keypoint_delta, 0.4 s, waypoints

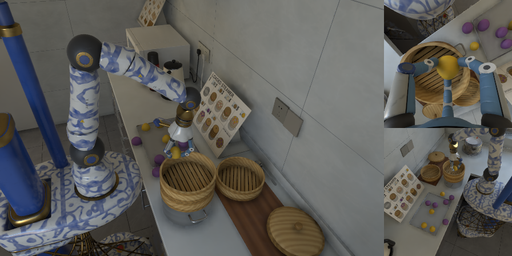R -43 705 749, -19 98 6, 63 8 77, 43, tips 0 -29 146, 26 15 146, -25 14 146. Base. Camera 968, 2 62 79, 100 -3 0

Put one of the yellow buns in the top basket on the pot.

R511532463501498512487499486t500504499i495497498m505497498 B500500500
